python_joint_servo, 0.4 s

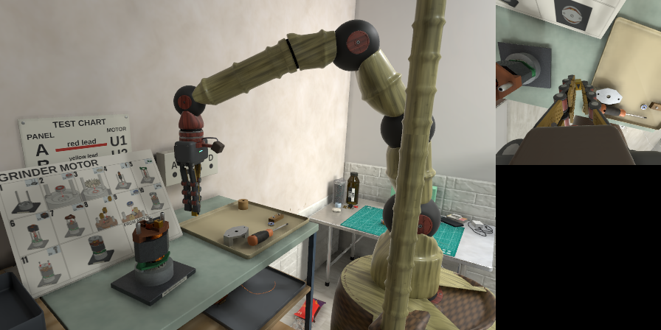R joints -40 8 17 88 0 67 13, 462 367 146, 0 -1 -100, 47 -88 1, 11. Torso joints 64. Camera -244 781 440, 74 -64 -22, -65 -76 0
arm.servo_j([-0.706, 0.141, 0.303, 1.531, -0.007, 1.162, 0.222])
arm.gripper.move(0.011)
torso.move(0.064)

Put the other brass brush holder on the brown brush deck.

arm.servo_j([-0.831, 0.262, 0.200, 1.314, 0.002, 1.360, 0.440])
arm.gripper.move(0.007)
